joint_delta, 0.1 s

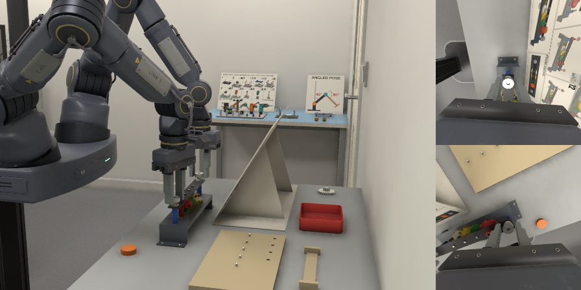R joints 16 53 37 109 -67 55 -97, 429 -113 889, 0 0 -100, -31 -95 0, 31. L joints -46 57 -45 109 32 34 71, 430 110 890, 0 0 -100, 99 -11 0, 31. Torso joints 580. Base. Camera 782 -1205 1257, -22 95 -21, 97 22 1

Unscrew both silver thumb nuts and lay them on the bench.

R477487467500525475760500 L539470558499401481306500 B500500500
